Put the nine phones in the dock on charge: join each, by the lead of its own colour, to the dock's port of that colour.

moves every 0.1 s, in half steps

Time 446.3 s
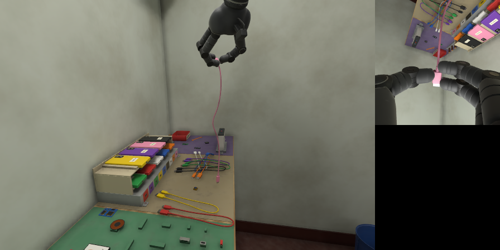C513 R525485410483571569403500476006t500484658i515510660m485515661e600347396

hold
Ri500496498m500490495
hold
hold
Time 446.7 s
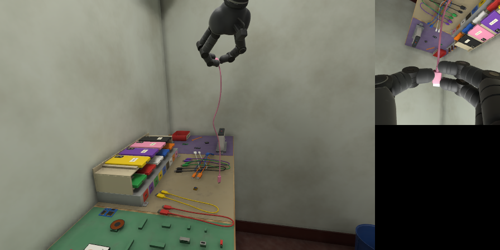C513 R525485409483571569403500476006t500484658i515510660m485515661e600347396

hold
hold
hold
hold
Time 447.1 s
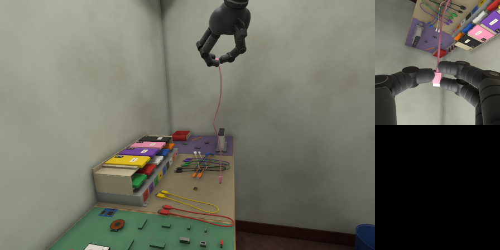C513 R525485409483571569403500476006t500484658i515510660m485515661e600347396

hold
hold
hold
hold
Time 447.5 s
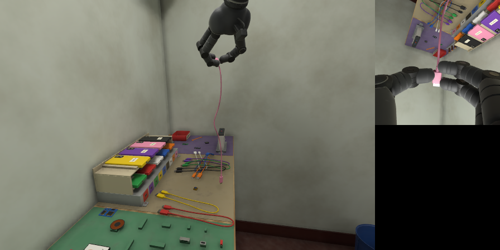C513 R525485409483571569403500476006t500484658i515510660m485515661e600347396

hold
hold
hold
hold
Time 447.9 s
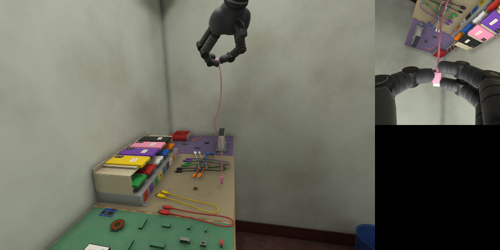C513 R525485409483571569403500476006t500484658i515510660m485515661e600347396

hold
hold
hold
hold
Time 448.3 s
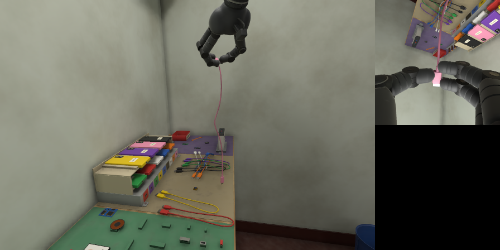C513 R525485409483571569403500476006t500484658i515510660m485515661e600347396

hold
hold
R501500507496480498500
R499504517494458498500e547486569
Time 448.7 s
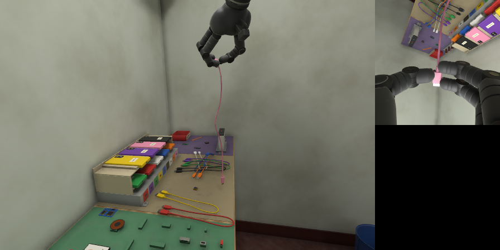C513 R524486411477572566406501466006t500484658i515510660m485515661e602347399

R502506527494448498500e566480577
R502506527493448497500e571490594
R499504523493446497500e581506624
R497506523493446497500e582522636
